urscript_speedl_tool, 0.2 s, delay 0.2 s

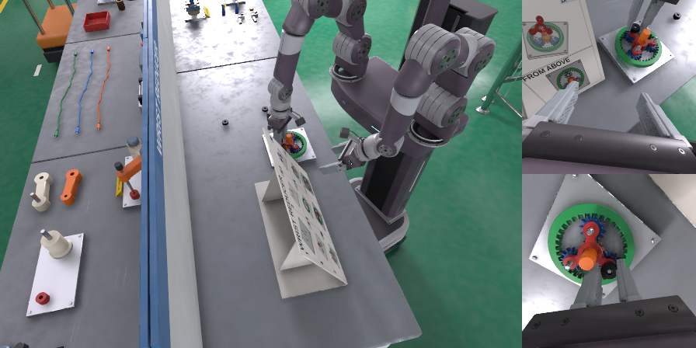R 31 908 906, -1 100 -1, -51 -1 -86, 25. L 192 861 753, -61 71 36, 50 0 86, 90. Base. Camera 974, -3 77 63, 100 4 0

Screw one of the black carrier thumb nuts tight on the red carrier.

speedl(in_tool([0.000, -0.003, -0.001, -0.01, 0.00, -0.68]), a=5) # right
rq_move(154) # right
speedl(in_tool([0.001, 0.002, 0.001, 0.00, 0.00, 0.00]), a=5) # left
rq_move(11) # left
set_base([0.000, -0.002, 0.00])
